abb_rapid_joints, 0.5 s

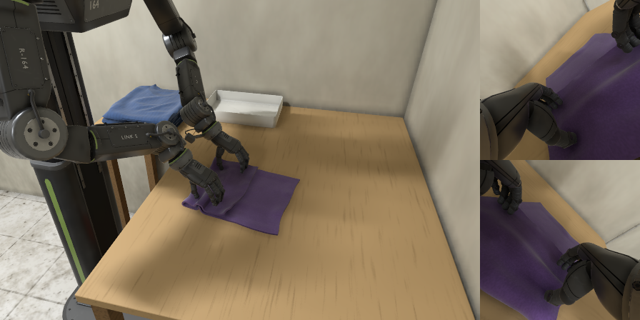R joints 8 26 -68 92 -24 -60 83, 357 -76 29, 5 0 -100, 100 -2 5, 48, tips 13 9 104, 18 70 105, 4 70 105, -10 70 102, -23 72 92. L joints 13 28 -72 88 -24 -53 85, 383 84 20, 9 -1 -100, -99 6 -9, 54, tips 12 -6 104, 18 -73 105, 3 -73 105, -11 -74 103, -24 -75 92. Torso joints 940. Base. Camera 610 -766 612, -19 82 -54, 97 23 0
T_ROB_R: MoveAbsJ [8.1,26.2,-67.7,92.5,-24.0,-59.8,82.8], vmax, fine, tool0;
T_ROB_R: g_MoveTo 48.0;
T_ROB_R: Set_thumb [12.6,9.2,104.4];
T_ROB_R: Set_index [17.6,69.9,105.4];
T_ROB_R: Set_middle [3.6,69.8,105.3];
T_ROB_R: Set_ring [-10.2,70.2,102.4];
T_ROB_R: Set_little [-23.0,72.0,91.9];
T_ROB_L: MoveAbsJ [13.5,27.9,-72.1,87.8,-23.8,-52.8,84.9], vmax, fine, tool0;
T_ROB_L: g_MoveTo 54.3;
T_ROB_L: Set_thumb [12.5,-5.8,104.4];
T_ROB_L: Set_index [17.7,-72.8,105.2];
T_ROB_L: Set_middle [3.0,-72.6,105.1];
T_ROB_L: Set_ring [-10.9,-73.6,102.6];
T_ROB_L: Set_little [-23.5,-74.5,91.9];
Set_torso [940.4];
Set_base [0.0,0.0,0.0];

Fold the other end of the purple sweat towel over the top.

T_ROB_R: MoveAbsJ [8.1,25.4,-67.6,90.2,-24.2,-58.6,83.3], vmax, fine, tool0;
T_ROB_R: g_MoveTo 48.3;
T_ROB_R: Set_thumb [12.8,8.9,104.8];
T_ROB_R: Set_index [17.6,69.7,105.4];
T_ROB_R: Set_middle [3.5,69.1,105.2];
T_ROB_R: Set_ring [-10.2,70.7,102.4];
T_ROB_R: Set_little [-23.1,72.0,91.9];
T_ROB_L: MoveAbsJ [13.4,27.9,-72.1,87.5,-24.2,-52.6,85.2], vmax, fine, tool0;
T_ROB_L: g_MoveTo 53.3;
T_ROB_L: Set_thumb [12.6,-6.6,104.6];
T_ROB_L: Set_index [17.7,-73.0,105.2];
T_ROB_L: Set_middle [3.1,-72.8,105.1];
T_ROB_L: Set_ring [-10.9,-73.8,102.6];
T_ROB_L: Set_little [-23.3,-73.7,91.9];
